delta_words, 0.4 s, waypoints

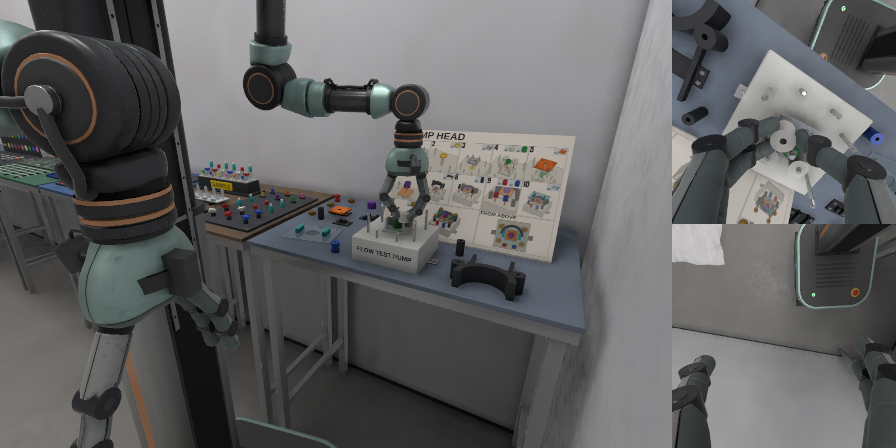R -146 237 236, 0 100 0, 30 0 95, 126, tips 0 -75 146, 12 74 147, -12 74 147. L 149 260 752, 0 100 0, -100 0 2, 14, tips 0 17 145, 12 -12 146, -12 -15 146. Base. Camera 374, -1 35 94, 100 2 0

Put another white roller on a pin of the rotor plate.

R away 1 L left 1 down 14 close 14t500494498i500505498m500505498 B500500500
